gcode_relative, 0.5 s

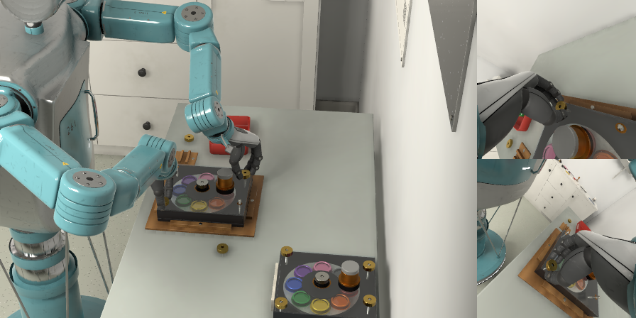R 349 -75 62, 0 0 -100, -2 100 0, 27, tips 15 26 124, 24 68 125, 6 68 125. L 520 50 62, 0 0 -100, -64 -77 0, 16, tips 16 -31 124, 24 -62 125, 6 -62 124. Base. Camera 690 -1465 1150, -10 82 -57, 99 12 -1

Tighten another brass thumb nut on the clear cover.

T1 G91 G1 X0.0 Y0.0 Z0.6 A-0.4 B0.0 C53.4 S26.9
T2 G91 G1 X-0.2 Y-0.6 Z-0.3 A0.1 B0.4 C-53.3 S1.8
